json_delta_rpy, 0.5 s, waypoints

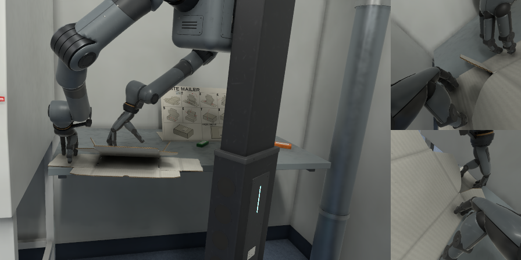R 401 59 857, -21 -28 -94, 56 75 -35, 96, tips 17 -13 122, 28 96 126, 6 107 125, -18 106 121. L 505 240 818, -1 -4 -100, -82 57 -2, 62, tips 14 -5 123, 27 -84 125, 6 -84 124, -16 -86 121. Base. Camera -588 849 1224, 62 -76 -22, -76 -64 8

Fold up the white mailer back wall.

{"right": {"position": {"x": -28.1, "y": -31.5, "z": 13.9}, "rotation": {"roll": 0.1, "pitch": 0.7, "yaw": -5.2}, "thumb": {"thumb_x": 0.2, "thumb_y": 0.9, "thumb_z": 0.3}, "index": {"index_x": 0.0, "index_y": -3.7, "index_z": 0.7}, "middle": {"middle_x": 0.0, "middle_y": 0.2, "middle_z": 0.0}, "ring": {"ring_x": 0.3, "ring_y": -0.8, "ring_z": 0.0}}, "left": {"position": {"x": -4.7, "y": 2.9, "z": -17.0}, "rotation": {"roll": -3.4, "pitch": 0.2, "yaw": 0.6}, "grip": 0.61, "thumb": {"thumb_x": 3.4, "thumb_y": -4.2, "thumb_z": 0.8}, "index": {"index_x": 0.0, "index_y": -1.1, "index_z": 0.1}, "middle": {"middle_x": 0.0, "middle_y": -0.9, "middle_z": 0.5}, "ring": {"ring_x": -0.3, "ring_y": -0.7, "ring_z": 0.0}}}
